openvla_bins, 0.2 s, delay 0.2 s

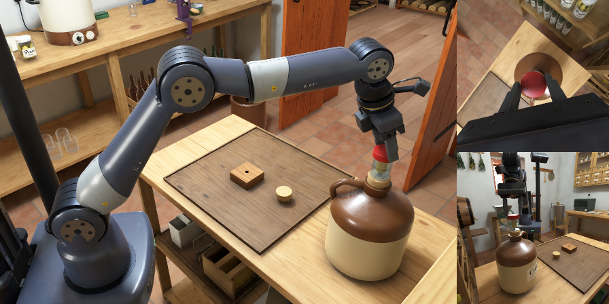R 343 -9 863, 38 72 59, 15 58 -80, 49. Base. Camera 855, -4 -81 -58

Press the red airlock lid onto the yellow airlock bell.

128 128 128 128 128 128 152 128 128 128
